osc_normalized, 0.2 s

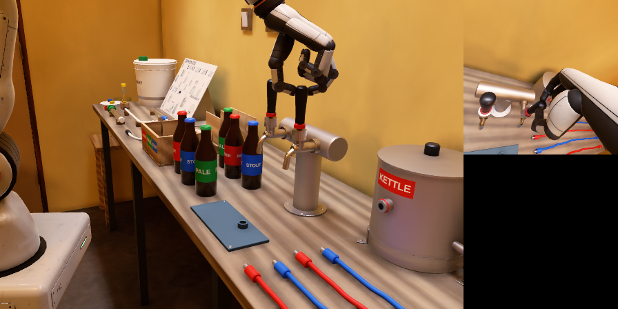R 660 174 307, 0 1 -100, 100 -5 0, 10, tips 24 44 154, 25 87 156, 9 64 89, -15 61 79, -31 59 72. Base. Camera 449 -704 467, 7 95 -31, 100 -6 1

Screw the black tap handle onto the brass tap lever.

[-0.011, -0.005, 0.000, 0.001, 0.006, -0.470, 1.00, 0.000, 0.000, 0.000, 0.000, 0.000, 0.000, 0.000, 0.000, 0.000, 0.000, 0.000, 0.000, 0.000, 0.000, 0.000, 0.000, 0.000, 0.000]
